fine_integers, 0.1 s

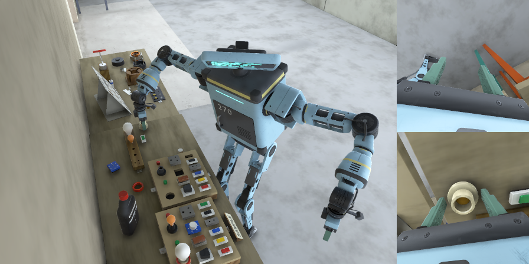R 269 -587 31, 0 0 -100, 44 90 0, 73. L 249 646 107, 0 1 -100, 97 24 0, 68. Base. Camera 1151 802 1258, -55 -55 -63, -70 72 -2
26905,-58719,3066,7072,30579,-6,7267,24947,64595,10718,-19365,-24681,-98,6801,0,0,0

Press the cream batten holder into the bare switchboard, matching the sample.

26863,-58686,3092,7065,30581,-5,7267,24935,64605,10715,-19361,-24678,-95,6801,-7,-1,1
